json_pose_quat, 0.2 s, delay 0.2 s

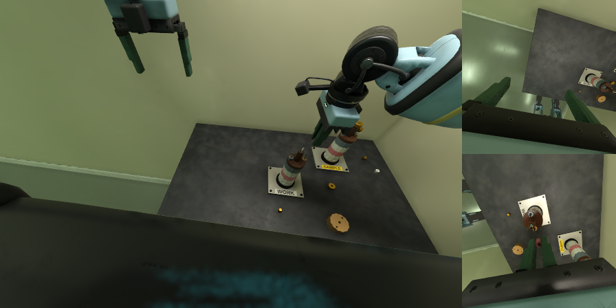R 454 -188 243, 0 -1 -100, 100 -3 0, 12. L 485 218 395, 0 0 -100, 0 -100 0, 110. Base. Camera 127 10 554, 61 8 -79, 13 -99 0
{"right": {"position": [0.454, -0.188, 0.243], "rotation": [0.004, 0.717, 0.697, -0.002], "gripper": 0.012}, "left": {"position": [0.485, 0.218, 0.395], "rotation": [0.000, 1.000, 0.001, 0.000], "gripper": 0.110}, "base": [0.000, 0.000, 0.000]}

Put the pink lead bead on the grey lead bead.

{"right": {"position": [0.449, -0.177, 0.239], "rotation": [0.001, 0.712, 0.702, 0.000], "gripper": 0.000}, "left": {"position": [0.484, 0.217, 0.395]}}
